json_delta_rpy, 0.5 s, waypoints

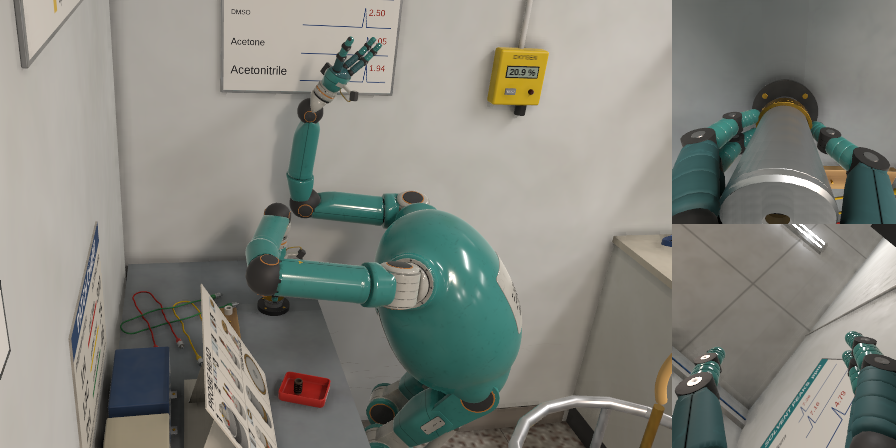R 272 -92 1555, -54 4 84, -33 -93 -17, 126, tips 0 -75 146, 12 74 147, -12 74 147. L 441 61 877, 1 -3 -100, -33 94 -3, 51, tips 0 36 145, 12 -33 147, -12 -33 147. Base. Camera 50 1701 1872, 13 -90 -42, -98 -17 8

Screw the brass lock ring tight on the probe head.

{"right": {"position": {"x": 0.0, "y": 0.0, "z": 0.1}, "thumb": {"thumb_x": 0.0, "thumb_y": 0.1, "thumb_z": 0.0}, "index": {"index_x": 0.0, "index_y": -0.1, "index_z": 0.0}, "middle": {"middle_x": 0.0, "middle_y": -0.1, "middle_z": 0.0}}, "left": {"position": {"x": 0.0, "y": -0.1, "z": -0.7}, "rotation": {"roll": 0.0, "pitch": 0.0, "yaw": 14.4}, "grip": 0.46, "thumb": {"thumb_x": 0.0, "thumb_y": 4.1, "thumb_z": 0.3}, "index": {"index_x": 0.0, "index_y": -3.8, "index_z": 0.2}, "middle": {"middle_x": 0.0, "middle_y": -4.0, "middle_z": 0.2}}}
